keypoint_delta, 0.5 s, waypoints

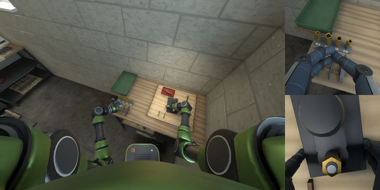R 311 934 412, 9 97 25, 95 0 -33, 104, tips 0 -58 145, 12 62 146, -12 64 146. L -219 779 401, 13 67 73, 98 0 -17, 0, tips 0 5 145, 12 -4 146, -12 -5 146. Base. Head 0 58. Camera 967, 0 85 53, 100 0 0

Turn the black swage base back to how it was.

R442499521514499498485501504t500532500i500468501m500462501 L500500500504500499495500501t500499499i500501500m500502499 B500500500
